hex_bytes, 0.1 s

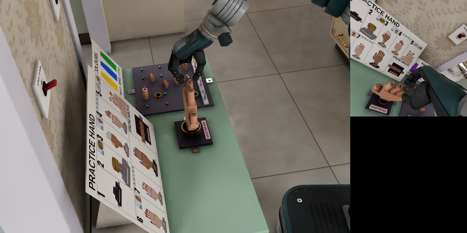R -6 699 885, -1 100 -1, -100 -1 -1, 23, tips 15 28 124, 24 66 125, 6 65 125, -10 40 63, -21 40 58. Base. Camera 905, -4 69 72, 100 6 0

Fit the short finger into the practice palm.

75C8977C77FD80080EC2680080080080080080080080080080080080F800800800800800800
